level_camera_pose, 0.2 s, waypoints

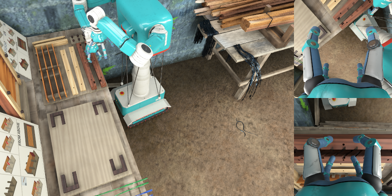R -304 1169 1179, 0 100 0, -38 0 -93, 67, tips 0 -40 123, 40 0 123, 0 40 123, -40 0 123. L -208 910 989, 0 100 0, -48 0 88, 126, tips 0 73 123, 73 0 123, 0 -73 123, -73 0 123. Base. Camera 1253, 5 81 58, 100 -6 0
R424792545500600500462500407067t500500500i500500500m500500500r500500500 L448728497500600500452500588126t500500500i500500500m500500500r500500500 B500500500

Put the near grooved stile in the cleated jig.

R424796545500600500462500407068i501500500m500501500r499500500
